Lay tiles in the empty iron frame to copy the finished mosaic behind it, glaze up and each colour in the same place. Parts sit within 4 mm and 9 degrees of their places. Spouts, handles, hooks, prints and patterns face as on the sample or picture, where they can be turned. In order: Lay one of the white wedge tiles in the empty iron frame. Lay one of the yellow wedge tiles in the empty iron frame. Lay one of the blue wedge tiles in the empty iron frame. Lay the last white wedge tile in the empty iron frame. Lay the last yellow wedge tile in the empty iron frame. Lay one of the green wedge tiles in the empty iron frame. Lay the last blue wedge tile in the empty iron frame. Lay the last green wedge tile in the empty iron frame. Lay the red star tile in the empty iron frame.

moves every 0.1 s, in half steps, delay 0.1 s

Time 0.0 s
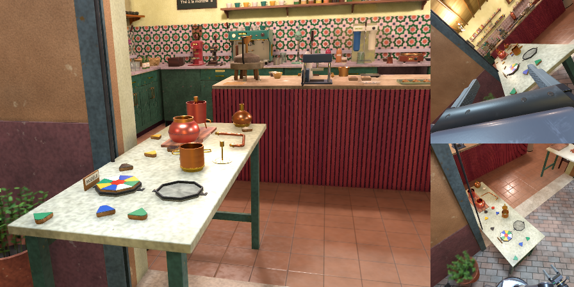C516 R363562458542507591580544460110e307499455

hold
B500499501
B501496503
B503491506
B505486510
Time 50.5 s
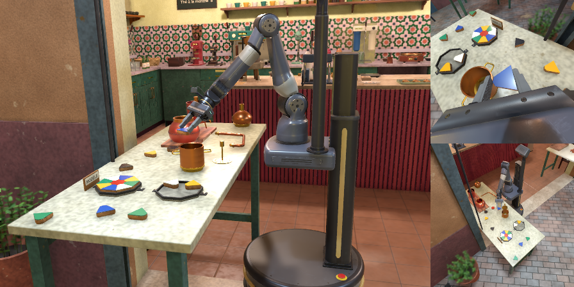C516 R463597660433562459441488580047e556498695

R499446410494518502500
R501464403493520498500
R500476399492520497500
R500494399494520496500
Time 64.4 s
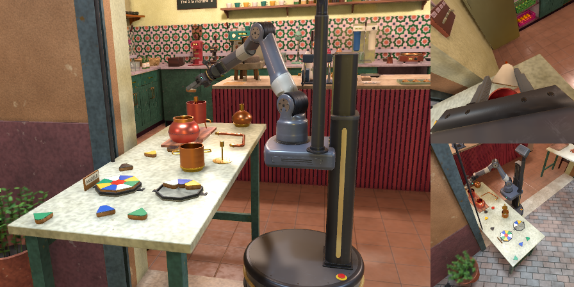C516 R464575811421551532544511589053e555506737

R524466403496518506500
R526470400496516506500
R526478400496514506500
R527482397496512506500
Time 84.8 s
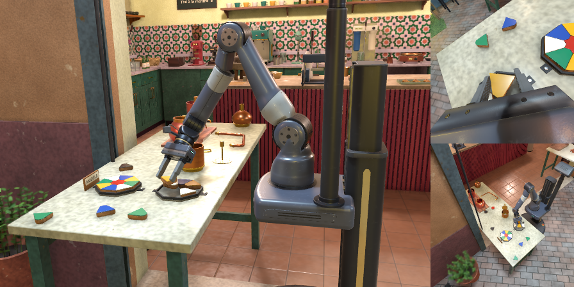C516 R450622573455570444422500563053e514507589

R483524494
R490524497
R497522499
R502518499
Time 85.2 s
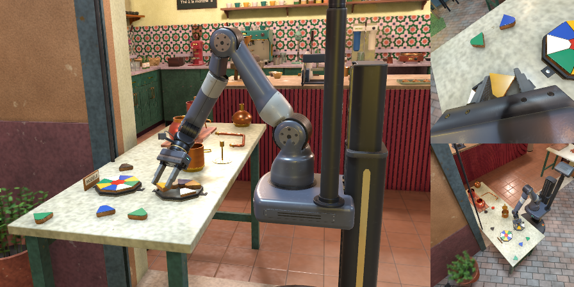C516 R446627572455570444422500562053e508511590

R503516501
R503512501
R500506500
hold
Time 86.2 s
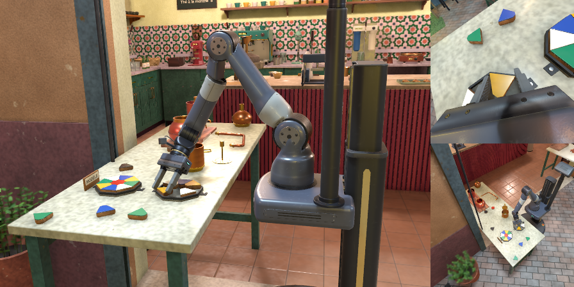C516 R447631572455570444422500562058e505514591

R500500500
R500494500
R500486500
R500474496501500502500
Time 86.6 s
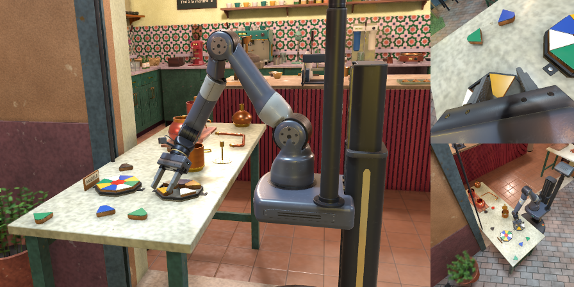C516 R446630572455570444422500562063e506514591

R499460487502502506500
R496454467502502506500
R489458440502502506500
R483470418
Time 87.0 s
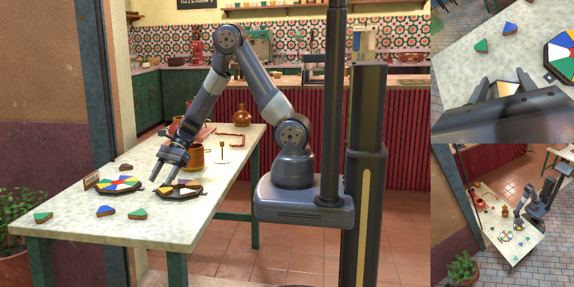C516 R445622567452569445423497563063e511509587

R482482410
R482494408
R484502408497502499500
R485510418497502497500
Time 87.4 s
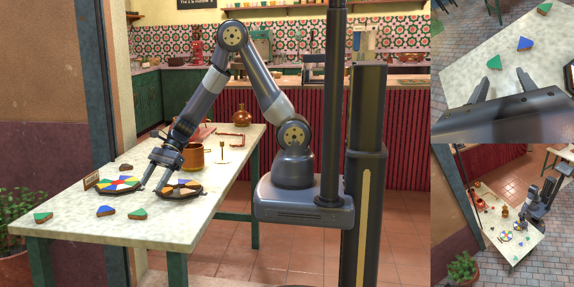C516 R441619547452569446423496564063e512506575

R488514436499502496500
R493516455499502496500
R497512475
R498508490499500498500
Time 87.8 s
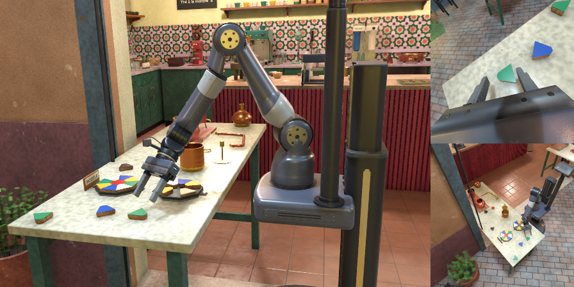C516 R438622533453569446424499565063e508509567

R501504497
R502500499
hold
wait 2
R496506500
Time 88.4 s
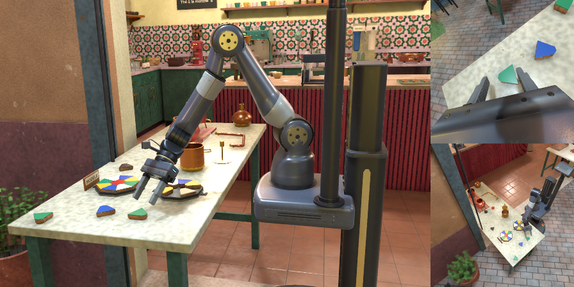C516 R438623532453570445424500565063e507509567

R490516497
R487528494500498500500
R488534492
R491528493
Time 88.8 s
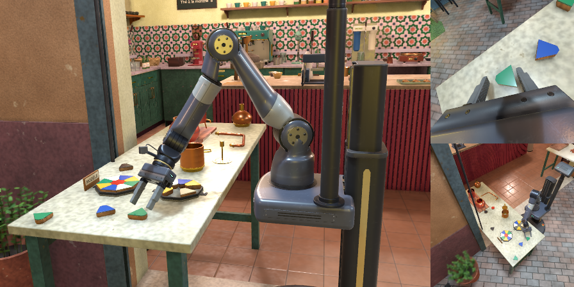C516 R436628531454570445423500564063e503512566

R493520494500500500481
R497510497
hold
hold
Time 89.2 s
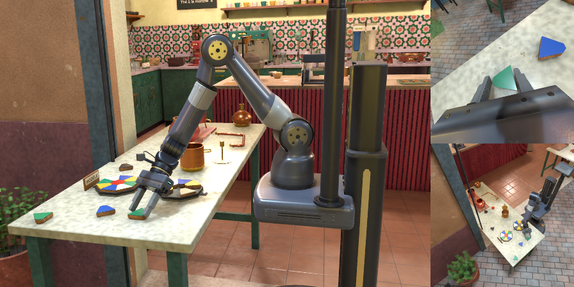C516 R434632530454570445423500564048e499516565

hold
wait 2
R503490501
R503478501
R504460509500498504500
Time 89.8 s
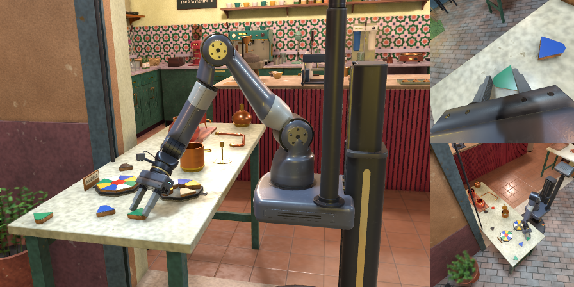C516 R434631530454570445423500564047e499516565

R509446524498494507500
R518448551498488507500
R523458575498484507500
R527470591498482505500
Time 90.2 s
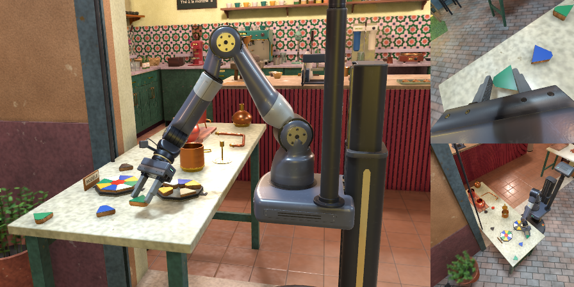C516 R436622536454568443420497561047e506510569

R529480598499480503500
R530490600500480500500
R530498600502480499500
R529506598503478497500
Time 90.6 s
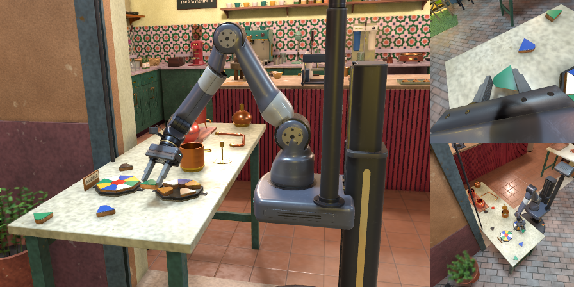C516 R442617557461566436413495548047e510508582

R527512592502478495500
R523516575502480495500
R519520559502484495500
R512516536500488496500
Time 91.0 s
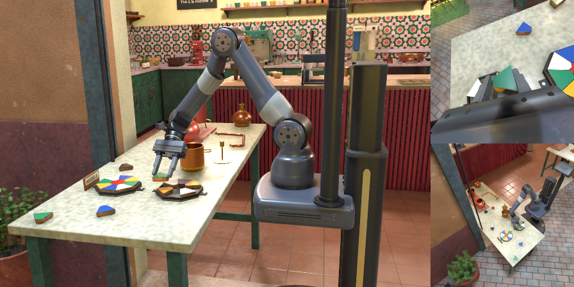C516 R448619576474568432406497534047e509512594

R505510518500492496500
R503506507
hold
hold
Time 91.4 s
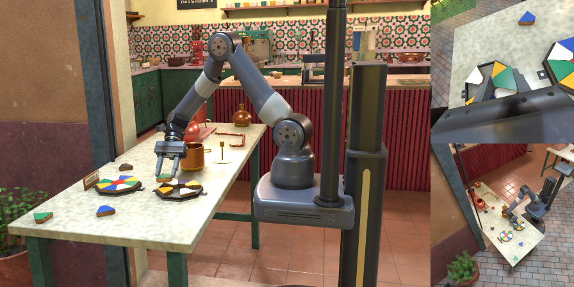C516 R450622582480570431404500528047e507515597

hold
R499506498
R501514497498502501500
R502518499
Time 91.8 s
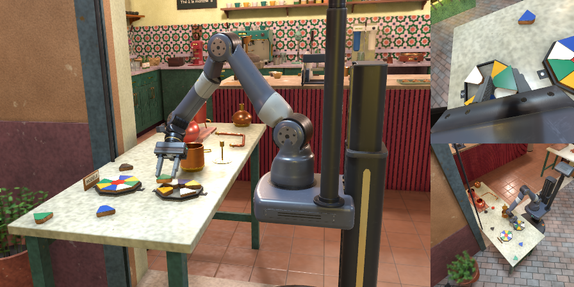C516 R450623581480570431404500528047e506515598

R502520499501502502500
R500518500
R503516501
R503516501
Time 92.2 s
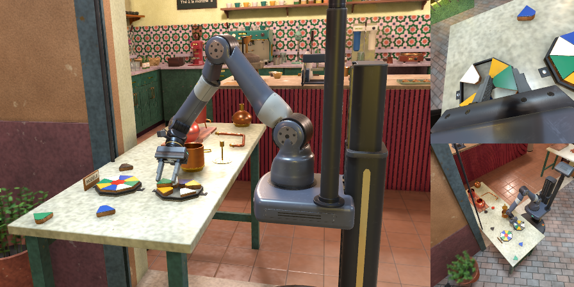C516 R450628581479569431404499529047e504517599

R503512501
R501510502
R500508500
R501506502
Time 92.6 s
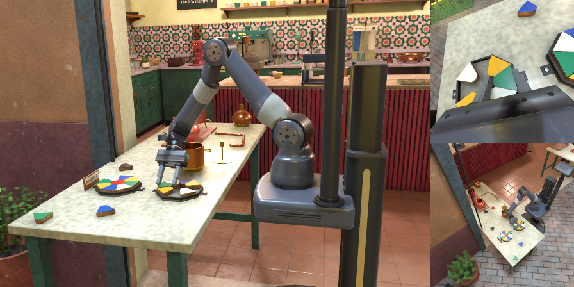C516 R450631581479569431404500529047e503519600

R501502502500500500500
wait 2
R500502500
R499502498500500500510
hold
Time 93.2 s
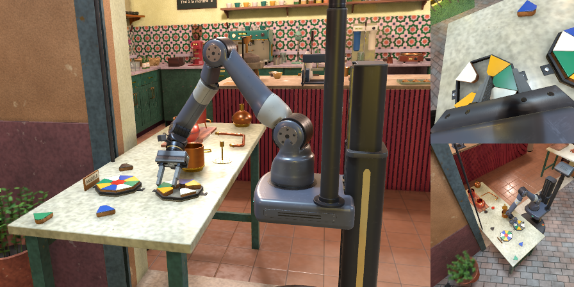C516 R450631581479569431404500529047e502520600

hold
R500498500
R500496500503500501507
R502488499
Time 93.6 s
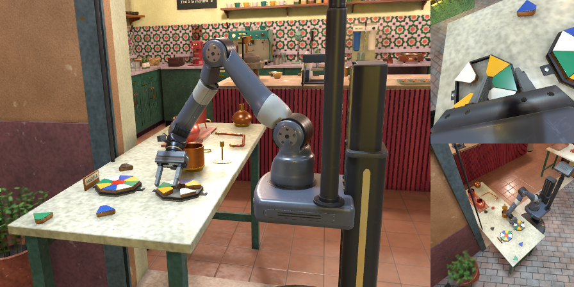C516 R449631581479569431404500529061e502520600

R501476497
R493462492500506504500
R483452483500514511500
R471458470499524513500
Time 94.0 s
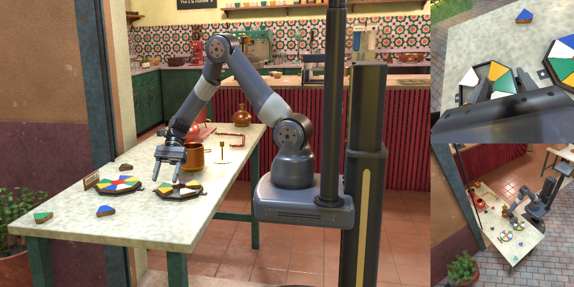C516 R448625580474569432405497533064e505517598

R460468458496532512500
R453476450495536510500
R447482446495538508500
R442488443496538506500
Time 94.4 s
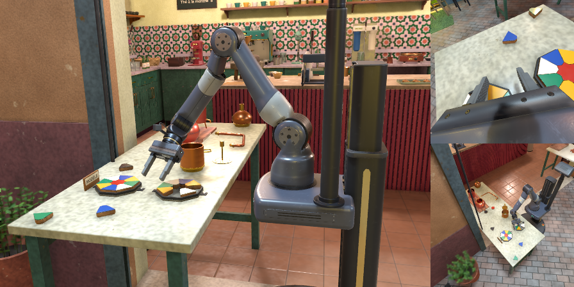C516 R439618570453564439417490554064e509511590

R440492440495538504500
R437498437496540501500
R435502437496540500500
R437508437495538498500
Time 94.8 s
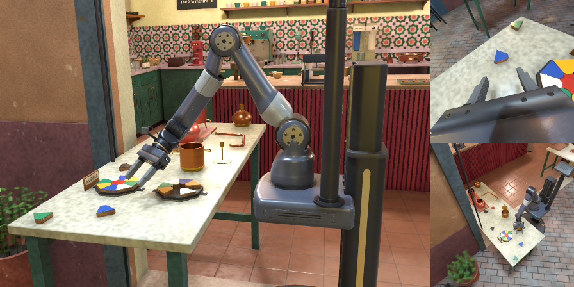C516 R425617557436561454436491577064e507510579

R440514440496536495500
R451518450495530493500
R461520461493524492500
R476516477495518493500
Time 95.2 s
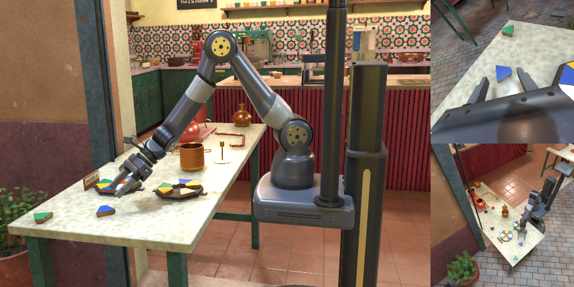C516 R413621545429563468457497590064e502513567

R489510489499510496500
R497504497
R499500498500502500500
R500498500
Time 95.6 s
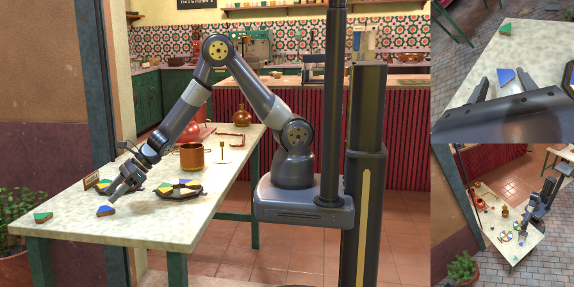C516 R410623542429564472463500593064e499516563

hold
hold
hold
R499502503498498501500
R494508502
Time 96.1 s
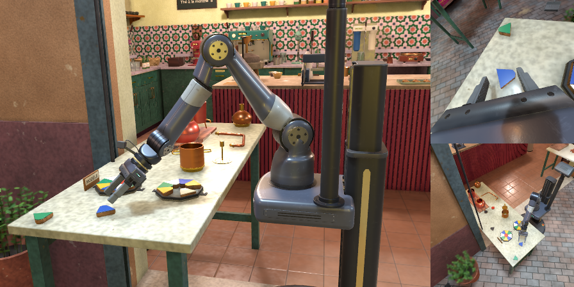C516 R410623542429564472464500593064e499516563

R488516502500496500500
R486522501
R485528499500496500500
R486526497
